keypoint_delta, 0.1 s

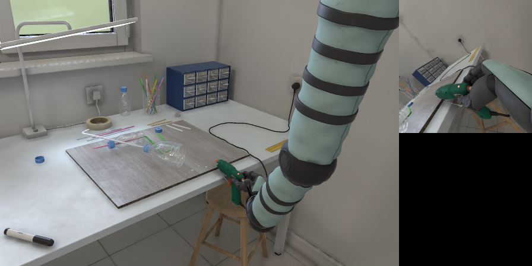R 154 564 909, -58 25 77, 78 -10 62, 19, tips 15 29 124, 22 65 125, 5 62 125, -12 59 121, -30 59 109. Base. Camera 578, 2 40 91, 100 -4 0

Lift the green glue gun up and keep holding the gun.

R503480496511499508489501490t504540481i498476489m500487494r501494498l500500500 B500500500
